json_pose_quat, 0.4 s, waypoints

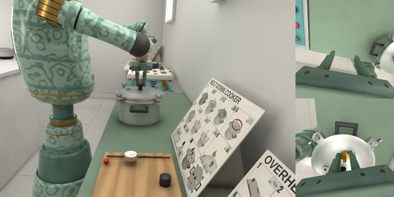R 384 68 171, 0 0 -100, 98 19 0, 26. L 411 330 254, 0 0 -100, -13 -99 0, 60. Base. Camera 242 -1114 422, 15 95 -27, 99 -14 4
{"right": {"position": [0.384, 0.068, 0.171], "rotation": [0.001, 0.636, 0.772, 0.002], "gripper": 0.026}, "left": {"position": [0.411, 0.330, 0.254], "rotation": [0.001, -0.998, 0.064, 0.001], "gripper": 0.060}, "base": [0.000, 0.000, 0.000]}

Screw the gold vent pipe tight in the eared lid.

{"right": {"rotation": [0.003, 0.918, 0.396, 0.002], "gripper": 0.000}, "left": {"position": [0.411, 0.328, 0.254], "rotation": [0.003, -0.998, 0.064, 0.001]}}
